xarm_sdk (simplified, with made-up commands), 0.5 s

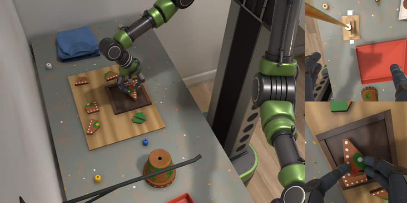R 375 -151 65, 2 -1 -100, 94 -35 2, 27, tips 0 -21 144, 12 22 147, -12 23 147. L 415 632 258, 1 -1 -100, 96 -27 2, 126, tips 0 75 145, 12 -74 147, -12 -74 147. Base. Camera 756 754 1164, -30 -56 -77, -88 47 0
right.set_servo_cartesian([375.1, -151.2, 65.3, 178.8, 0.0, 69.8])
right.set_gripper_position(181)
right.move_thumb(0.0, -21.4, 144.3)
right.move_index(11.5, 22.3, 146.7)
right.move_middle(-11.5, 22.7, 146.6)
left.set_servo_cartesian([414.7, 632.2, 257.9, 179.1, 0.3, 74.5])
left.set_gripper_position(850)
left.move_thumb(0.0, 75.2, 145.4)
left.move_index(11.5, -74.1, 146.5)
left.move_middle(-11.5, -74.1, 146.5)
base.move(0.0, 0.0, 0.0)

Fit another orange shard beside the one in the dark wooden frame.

right.set_servo_cartesian([349.8, -134.4, 56.7, 179.3, -0.1, 85.6])
right.set_gripper_position(83)
right.move_thumb(0.0, -1.6, 136.7)
right.move_index(11.5, 5.5, 141.2)
right.move_middle(-11.5, 5.9, 141.1)
left.set_servo_cartesian([414.6, 632.0, 258.0, 179.1, 0.3, 74.5])
base.move(0.1, 0.0, 0.0)
